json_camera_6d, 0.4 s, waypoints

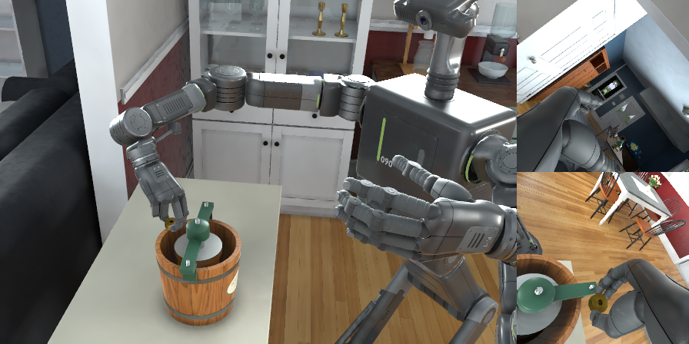R -194 107 1113, -4 87 50, 71 38 -60, 22, tips 15 29 124, 23 66 125, 6 66 125, -10 42 56, -22 42 51. L 136 5 570, -73 -49 48, 65 -26 72, 96, tips 15 12 123, 21 -106 124, 4 -106 125, -13 -107 122, -28 -104 102. Base. Camera 964, 4 -87 -50
{"right": {"position": [-0.194, 0.107, 1.113], "rotation": [0.705, -0.330, 0.628, 0.708, 0.375, -0.598], "gripper": 0.022, "thumb": [0.015, 0.029, 0.124], "index": [0.023, 0.066, 0.125], "middle": [0.006, 0.066, 0.125], "ring": [-0.010, 0.042, 0.056], "little": [-0.022, 0.042, 0.051]}, "left": {"position": [0.136, 0.005, 0.570], "rotation": [0.225, -0.830, -0.510, 0.647, -0.264, 0.715], "gripper": 0.096, "thumb": [0.015, 0.012, 0.123], "index": [0.021, -0.106, 0.124], "middle": [0.004, -0.106, 0.125], "ring": [-0.013, -0.107, 0.122], "little": [-0.028, -0.104, 0.102]}, "base": [0.000, 0.000, 0.000]}

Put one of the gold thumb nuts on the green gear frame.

{"right": {"position": [-0.157, 0.128, 1.076], "rotation": [0.174, -0.488, 0.855, 0.984, 0.118, -0.132], "gripper": 0.008, "thumb": [0.016, 0.037, 0.122], "index": [0.023, 0.061, 0.124], "middle": [0.006, 0.062, 0.124], "ring": [-0.010, 0.043, 0.056], "little": [-0.021, 0.041, 0.052]}, "left": {"position": [0.137, 0.005, 0.569], "rotation": [0.226, -0.831, -0.509, 0.647, -0.262, 0.716], "gripper": 0.096, "thumb": [0.015, 0.012, 0.123], "index": [0.021, -0.106, 0.124], "middle": [0.004, -0.106, 0.125], "ring": [-0.013, -0.107, 0.122], "little": [-0.028, -0.104, 0.102]}, "base": [0.000, 0.000, 0.001]}
